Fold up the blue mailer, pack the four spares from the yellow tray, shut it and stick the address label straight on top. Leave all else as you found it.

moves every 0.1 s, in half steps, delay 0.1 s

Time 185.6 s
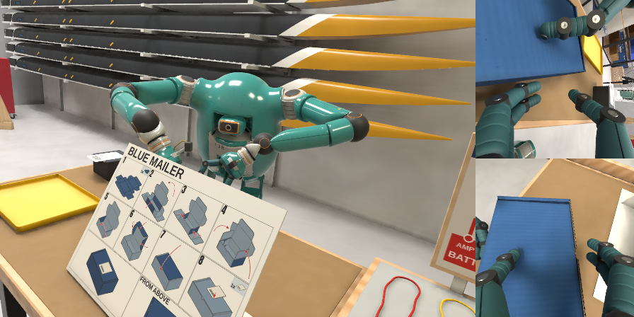C517 R472589451558578479476491403094t500443646i512554647m488554646e404536530 L482594488423562486438430534042t500530646i512471647m488471647e600539503

R469418526536530490500t500506499i500488500m500488500 L532432518499500498500t500491498i500507499m500507499e532440520
R467432528543540488500t500504500i500487500m500488500 L550438515497498489500t500497499i500502499m500502499
R462452530548552485500t500505500i500488500m500488500 L574444510497494474500t500490497i500508498m500509498
R458472535555564483500t500507500i500488500m500488500 L594450507498490466500t500502501i500500501m500500501
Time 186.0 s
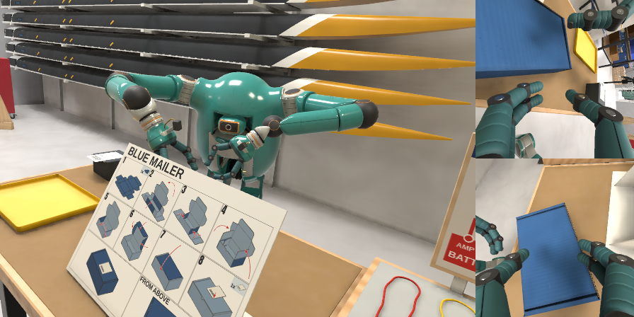C517 R467574456560578484455517412073t500451645i512542647m488541646e400529532 L490581491425564484435432535033t500525644i512475646m488475646e606528507

R454480536558574482500t500509500i500488500m500488500e454468541 L601452505495490461500i500499501m500499501
R452488540562580481500t500510500i500488500m500488500 L605454505496490457500
R451490539563582479500t500512500i500489500m500490500 L606456503496488457500
R451490539565582478500t500512500i500495500m500495500 L604456502494488457500e525458543
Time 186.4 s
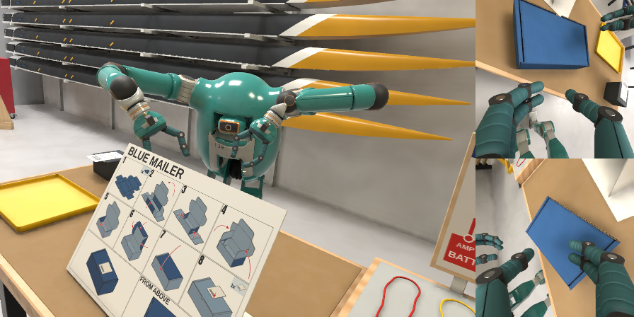C517 R456569466563576484424557470046t500462645i512526647m488525647e388521544 L514570492450583475415458530034t500526645i512475647m488475647e618513520

R451492539566580476500t500512500i500496500m500496500 L604456502495488455500e520464537
R451494539566578474500t500502500m500499500 L606456503495488455500e515470534
R451496539567574472500t500504499i500493499m500494499 L604458502497488455500
R451496539569572466500t500503500i500499500m500499500 L581466501498492466500
